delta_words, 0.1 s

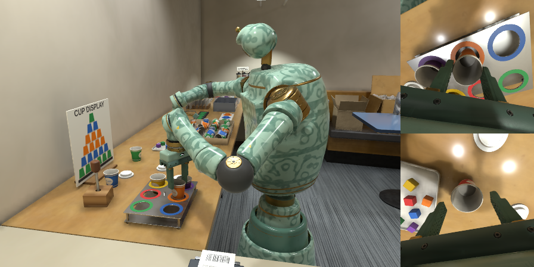R -105 437 1357, 0 100 0, 30 0 -95, 78. L -78 426 882, 0 100 1, -72 0 -70, 48. Base. Camera 518, 0 28 96, 100 1 0

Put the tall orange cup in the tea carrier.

R down 17 away 1 tipaway 0 L down 20 tipaway 0 close 2 B500500500
